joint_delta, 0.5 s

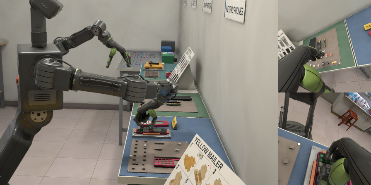R joints 80 18 -91 60 118 -92 -102, 475 -71 920, -1 -5 -100, -81 58 -2, 7, tips 18 31 106, 18 63 108, 6 43 74, -10 40 66, -22 39 59. L joints 85 71 -58 120 75 -90 45, 448 306 1144, 0 0 -100, -100 0 0, 96, tips 15 12 123, 21 -106 124, 4 -106 125, -13 -107 122, -28 -104 102. Torso joints 455. Base. Camera -83 -1639 1505, 31 92 -24, 95 -31 3

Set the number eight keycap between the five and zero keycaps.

R497607519386541583578501t500500500i500500500m500500500r500500500l500499500 L499501500500501501499500 B500500500
